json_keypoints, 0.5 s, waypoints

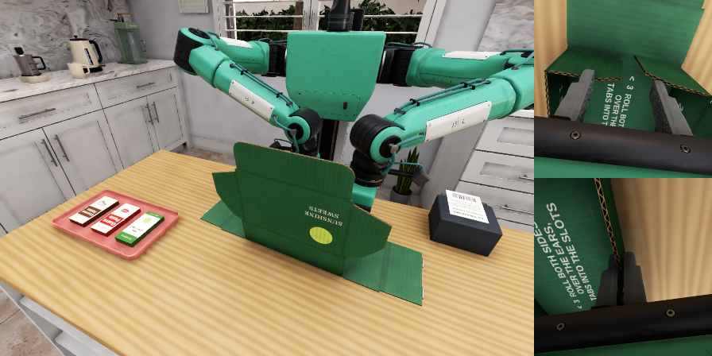R 554 34 52, 3 14 -99, -99 13 -2, 3. L 646 162 82, 1 1 -100, 99 -12 1, 58. Base. Camera 1108 123 471, -79 -29 -53, -35 94 0
{"right": {"points": [549.8, 17.4, 170.7, 565.2, 32.3, 52.1, 542.4, 35.2, 51.7]}, "left": {"points": [645.0, 161.6, 202.2, 684.6, 157.4, 82.4, 607.1, 167.1, 81.9]}, "base": [0.0, 0.0, 0.000]}

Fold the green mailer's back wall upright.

{"right": {"points": [551.6, 17.1, 165.3, 564.1, 32.0, 46.5, 544.1, 34.7, 46.4]}, "left": {"points": [649.6, 162.5, 190.9, 686.8, 158.1, 70.2, 608.0, 168.0, 71.7]}}
